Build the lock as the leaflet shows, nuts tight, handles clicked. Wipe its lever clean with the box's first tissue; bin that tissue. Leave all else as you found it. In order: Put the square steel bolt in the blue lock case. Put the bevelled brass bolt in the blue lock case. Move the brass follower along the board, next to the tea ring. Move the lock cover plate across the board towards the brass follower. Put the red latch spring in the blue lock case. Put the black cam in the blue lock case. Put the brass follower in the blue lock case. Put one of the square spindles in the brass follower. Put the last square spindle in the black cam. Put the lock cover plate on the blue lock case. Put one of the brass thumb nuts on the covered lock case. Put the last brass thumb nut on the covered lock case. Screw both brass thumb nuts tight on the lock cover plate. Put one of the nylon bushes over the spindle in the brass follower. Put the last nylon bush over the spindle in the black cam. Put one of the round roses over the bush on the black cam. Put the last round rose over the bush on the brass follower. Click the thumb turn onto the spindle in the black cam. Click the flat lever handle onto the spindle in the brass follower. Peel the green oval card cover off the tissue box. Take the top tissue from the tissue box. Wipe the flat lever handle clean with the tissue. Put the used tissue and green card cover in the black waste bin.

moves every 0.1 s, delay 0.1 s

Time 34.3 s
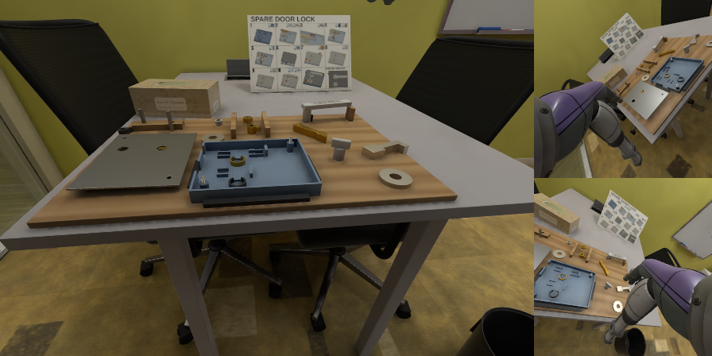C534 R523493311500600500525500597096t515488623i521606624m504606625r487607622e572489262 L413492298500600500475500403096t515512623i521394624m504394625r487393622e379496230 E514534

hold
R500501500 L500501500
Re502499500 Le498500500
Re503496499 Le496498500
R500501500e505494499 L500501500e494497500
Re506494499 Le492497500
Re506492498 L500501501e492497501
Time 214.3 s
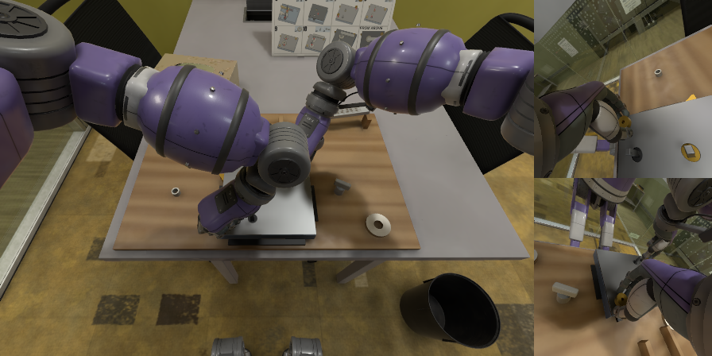C558 R517612325501600500429500429023t515528624i524565625m506565625r490540566e576540295 L478612292500600501591500542022t515472625i524436625m506435625r490457556e437534301 E500558

R500500500500550501500t500501500i500499500m500499500 L499500500500451500500t501505500i500495500m500495500r500500501
R501500500500549501500t501505498i499498499m500497498r500500499e533486480 L499500500500452500500t500504500i500495500m500495500r500502505e473506492
R501500500500547500500t501509497i499496498m500495497r500500497 L499500500500454500500t499503500r500501505
R500500500500539500500t501511497i499495498m500494497e514472493 L500500501500462499500r500501505
R500499500501530501500t501509498r500500497 L499500501500471499500r500501505e479501492
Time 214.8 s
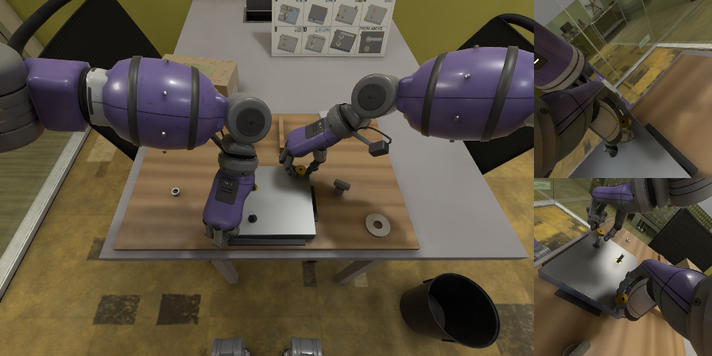C558 R517613325501600499401501511019t515530624i524564625m506565625r490540564e594534286 L477613292499600500523500597033t516477625i524430625m506429625r490458560e424539297 E500558

R500499500501524501500t501510498i499495499r500500497 L500500500500476500500r500501504
R500499499500523500500r500500497e501492499 L500500500500478500500r500501503
R499499499499524500500r500500497e510517491 L500500499500477499500
R499500499499530500500e517538483 L500500499500471499500
R500500500500535500500t503510497r500501497e512545483 L499500499500466500500
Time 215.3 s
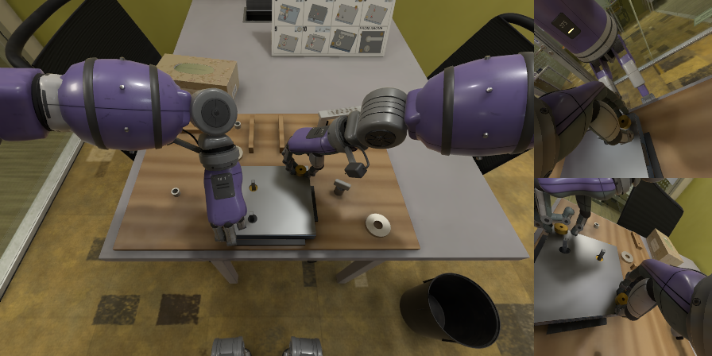C558 R517613324501600499417501555019t514530624i524563625m506565625r490540559e596528284 L477612292500600500475500597033t515478625i524429625m506429625r490460566e413539292 E500558

R500500500501540500500 L499500500500461500500
R500499501501547500500 L499500500500455500500e466497475
R500499501501550500500r500501499 L499500499500452500500
R500499501501551499500e470524516 L499500499500451499500
R499499500500549499500 L500501499501452499500t500494500i500505500m500505500
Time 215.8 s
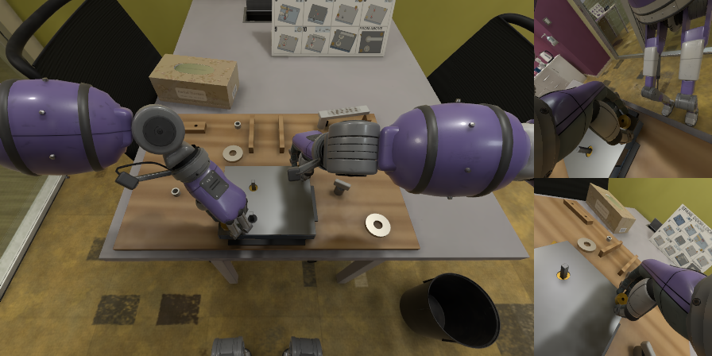C558 R517613324499600500485500599019t515530624i524564625m506564625r490542557e595547281 L477613292499600500412499547033t515478625i524429625m506429625r490460566e397539280 E500558

R499499501500545499500 L500501499500456500500
R500499500500541499500t501508498i499496499m500496499r500501499e466517513 L501500499500461499500t500494500i500505500m500505500e484509477
R500499500500523499500t501503500i500499500m500498500r500501500 L501499500500478499500t500494500i500505500m500505500
R500499500500503499500t500499500i500501500m500501500r500499500 L500499500500496500500i500505500m500505500
R501499500500483499500i500501500r500499501 L499501501500517501500t500498499i499501499m500501499
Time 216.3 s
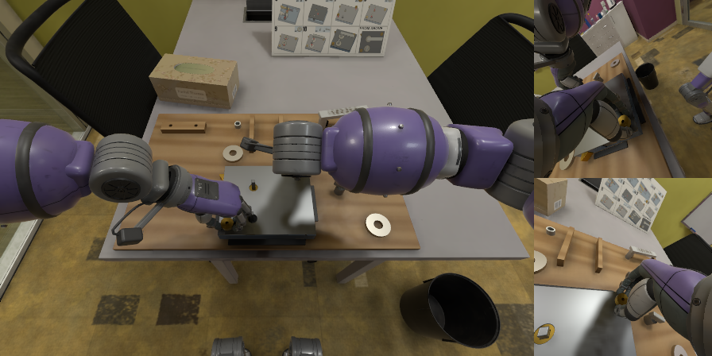C558 R517612325500600500547500588020t514529624i524564625m506565625r490543556e579556288 L478612292500600500401500486021t515471625i524436626m507434626r490460566e387540269 E500558

R501500500500468500500t501499500i500502500m500502500 L499501501500532501500t500494498i499502499m500503498
R501501499499460500500t500498500i500503500m500502500e532481488 L499500501500540500500t500490497i499504499m499505498r500500497
R501501499499455500500t500495500i500505500m500505500r500500501 L500500501500545500500t500488497i499507499m499507498
R501500500499451500500r500499504e532476484 L500500501500550500500i499507498r500500497
R502500500500449500500i500503500r500499505 L501500501499552500500t499490497r500500497
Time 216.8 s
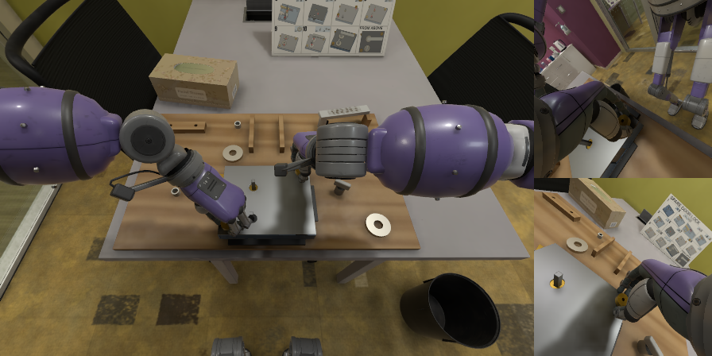C558 R517612324500600500480501598030t515525625i524569625m506569625r490542557e592549283 L477612292500600501414499551019t516469624i524436626m506435626r490460563e394539277 E500558

R501500499500453500500r500499506 L501500501499547500500
R501500500499459501500r500499505e507470501 L501499500500542500500t499489497r500500497
R501500501499466501500 L501499500500534501500
R501500501500469501500r500500502e493470511 L501500500500532501500i499505499r500499497
R501500501500472500500 L501500500500529501500
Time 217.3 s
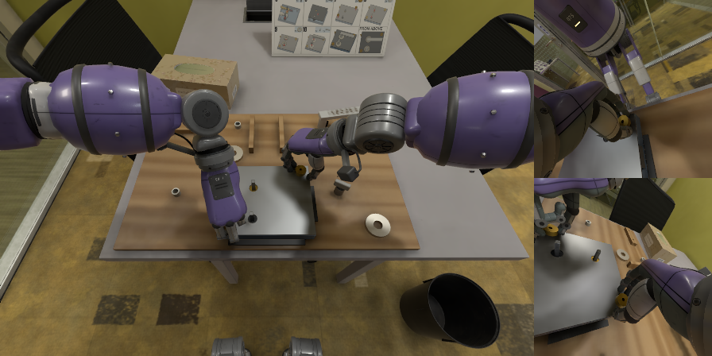C558 R517613324501600500417501555033t515523624i524571625m506571625r490540565e599535281 L477613292500600500475500597019t516470625i524437625m506435625r490460559e410541290 E500558

R501499502500473500500e495498505 L501499500500528500500
R500500501500474500500e499520499 L501499500500527500500r500499499e521496511
R501501499499471500500e496530499 L501500500500529501500
R501500500499461500500 L501500500500539501500
R500500500500453501500 L501500499500548500500t499488497r500499499
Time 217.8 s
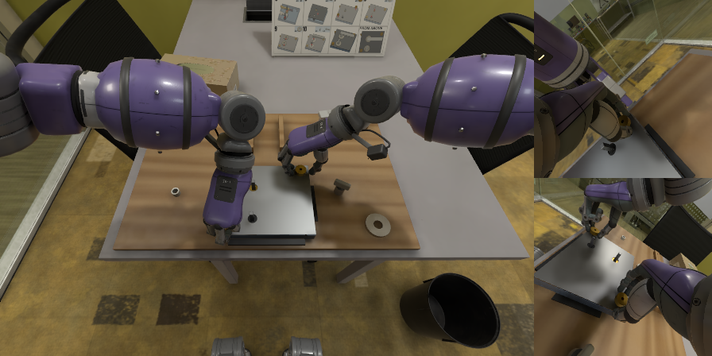C558 R518613325501600499400501504033t515523624i524571625m506571625r490540566e596537284 L477613293500600500530500595019t516470625i524437625m506435625r490458557e422540296 E500558

R499499500500449501500 L501500499500551500500e530492510
R499500500500449500500t500504500i500496500m500496500 L501499499500551501500
R499500500500448500500t500505500i500495500m500495500e455502523 L501499499500552501500e526484508
R500500501501457499500t500505500i500495500m500495500 L500499499500543501500t499492498i500503499m500503499e523479506
R500499501501479499500t500505500i500495500m500495500 Lt500498500i500501500m500501500
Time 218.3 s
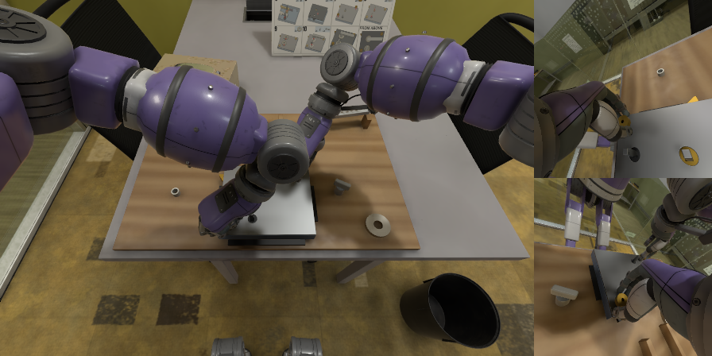C558 R517612325499600499438499421025t515527624i524567625m506567625r490540566e577543294 L478612292500600500595500531019t516470625i524437625m506436625r490457556e436535301 E500558

R501500500500503499500t500504500i500495500m500495500 L500500499500497500500t500501500i500499500m500499500
R501501499500528499500t500505500i500499500m500499500 L500500499500473500500i500498500m500498500
R501501500501544499500t501504499i499498499m500499499 L500500500500457500500t500501500i500498500m500498500e484507497
R501501500500550499500t501508497i499496498m500497498r500500498e543495478 L500500501500450500500t500502500i500497500m500497500
R501501500500550500500t502511496i499494498m499494497r500500497 L499500500500451500500t500507500i500494500m500494500r500501503
